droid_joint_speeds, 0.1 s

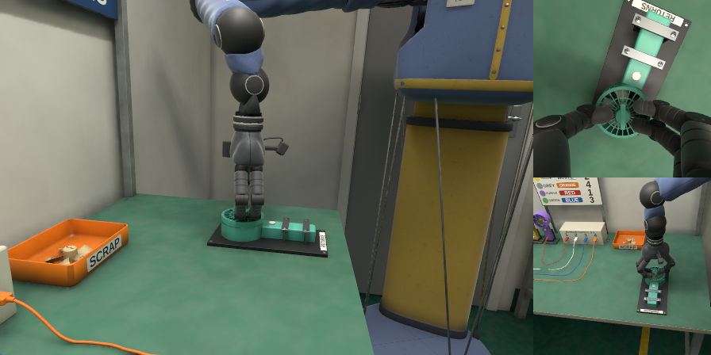R joints 74 57 -97 103 -72 -14 98, 672 -395 53, 0 0 -100, 80 59 0, 27, tips 0 -25 158, 15 25 160, -15 25 160. Torso joints 824. Base. Camera 1256 -57 304, -87 -43 -25, -46 89 5

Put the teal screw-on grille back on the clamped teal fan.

[0.01, 0.01, 0.01, 0.02, -0.02, 0.01, 0.01, 0.89, 0.000, 0.035, -0.018, 0.000, -0.034, -0.017, 0.000, -0.031, -0.013, 0.000, 0.000, 0.000, 0.00]
